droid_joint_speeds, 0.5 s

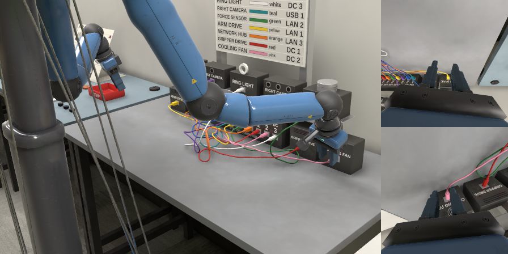R joints 31 18 71 24 -74 -32, 573 -413 69, 42 20 -88, 0 98 22, 28. L joints 43 -8 124 18 -105 -53, 365 389 176, 33 -9 -94, 28 96 0, 34. Torso joints 797. Base. Camera -463 -1058 654, 58 72 -38, 76 -64 -5

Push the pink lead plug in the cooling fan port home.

[-0.08, 0.18, -0.37, 0.01, 0.21, 0.00, 0.70, 0.00, 0.00, 0.00, 0.00, 0.00, 0.00, 0.64, 0.000, 0.000, 0.000, 0.000]
